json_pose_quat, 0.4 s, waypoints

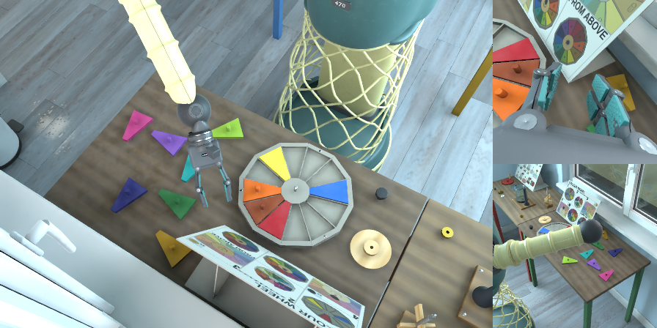R 819 -28 897, 53 58 -62, 74 -68 0, 52. Camera 1171 335 1977, -39 -28 -88, -53 85 -4
{"arm": {"position": [0.819, -0.028, 0.897], "rotation": [0.174, -0.824, -0.363, -0.399], "gripper": 0.052}}

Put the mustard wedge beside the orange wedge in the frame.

{"arm": {"position": [0.892, -0.049, 0.893], "rotation": [0.242, -0.747, -0.502, -0.362], "gripper": 0.058}}
